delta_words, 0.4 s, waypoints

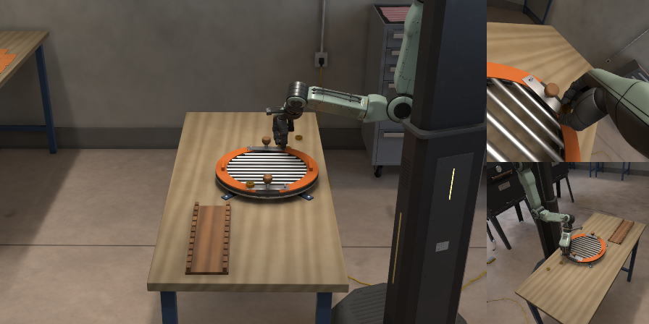R 135 1069 2263, 0 100 0, -19 0 98, 20, tips 20 35 149, 31 73 150, 8 74 150, -13 51 67. Base. Camera 1140, 0 45 89, 100 0 0

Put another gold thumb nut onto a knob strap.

R right 0 open 11t500494500i500506500m500506500r500499501 B500500500
